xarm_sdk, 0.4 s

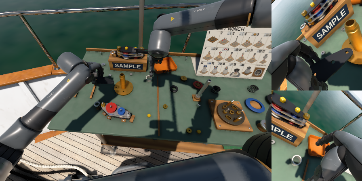R 581 -187 164, 0 0 -100, 91 -42 0, 71, tips 17 -13 122, 29 105 124, 6 44 75, -13 40 67. L 604 116 99, 1 2 -100, -92 39 0, 52, tips 17 -12 124, 26 -78 125, 6 -82 125, -13 -42 57. Base. Head -10 54. Camera 123 -13 608, 58 -10 -81, -17 -99 0
right.set_servo_cartesian([581.2, -186.8, 163.7, -179.9, 0.2, 65.2])
right.set_gripper_position(625)
right.move_thumb(16.6, -12.8, 121.9)
right.move_index(29.0, 105.0, 123.7)
right.move_middle(5.6, 43.7, 74.9)
right.move_ring(-13.1, 40.1, 66.5)
left.set_servo_cartesian([604.4, 116.2, 98.8, 180.0, 0.9, -112.7])
left.set_gripper_position(458)
left.move_thumb(16.5, -11.8, 123.6)
left.move_index(26.4, -78.4, 124.6)
left.move_middle(5.6, -81.5, 124.5)
left.move_ring(-13.5, -42.0, 56.9)
base.move(0.0, 0.0, 0.0)
head.move(-9.9, 54.0)

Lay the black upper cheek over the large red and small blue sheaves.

right.set_servo_cartesian([581.0, -186.8, 163.8, -179.9, 0.3, 65.2])
right.move_thumb(16.6, -12.9, 122.1)
right.move_index(28.7, 105.1, 123.7)
right.move_middle(5.6, 43.8, 75.6)
right.move_ring(-13.2, 40.1, 66.6)
left.set_servo_cartesian([508.8, 74.1, 109.0, 179.6, 0.2, -117.8])
left.set_gripper_position(329)
left.move_thumb(18.4, -31.6, 120.6)
left.move_index(25.5, -69.0, 123.5)
left.move_middle(5.6, -70.9, 122.5)
left.move_ring(-13.2, -41.3, 57.3)
